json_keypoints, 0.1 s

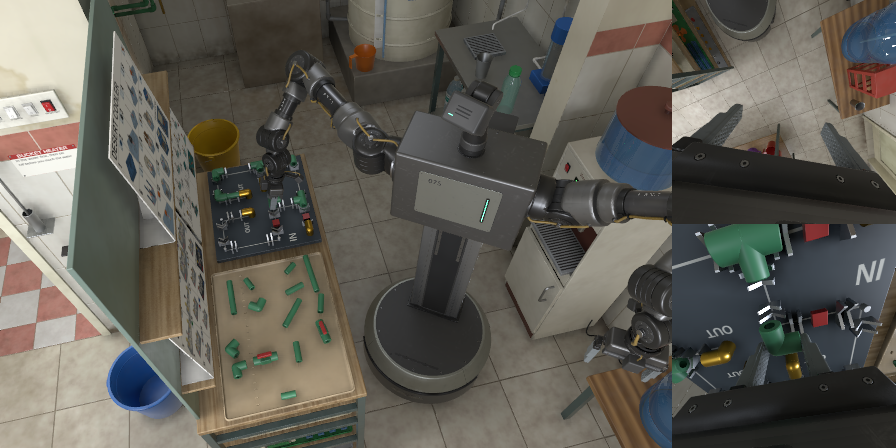R 61 -633 82, 12 -17 -98, 82 57 0, 44. L 419 446 399, 0 0 -100, 0 100 0, 110. Camera 1038 71 1549, -53 -25 -81, -38 92 -3
{"right": {"points": [46.7, -612.7, 199.0, 35.0, -651.7, 81.6, 87.9, -614.8, 81.7]}, "left": {"points": [419.0, 446.3, 518.7, 418.9, 511.3, 398.7, 418.9, 381.3, 398.7]}}

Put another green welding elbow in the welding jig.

{"right": {"points": [46.7, -612.8, 196.8, 38.3, -649.5, 79.5, 84.7, -617.1, 79.6]}, "left": {"points": [419.1, 446.3, 518.6, 419.0, 511.3, 398.6, 419.0, 381.3, 398.6]}}
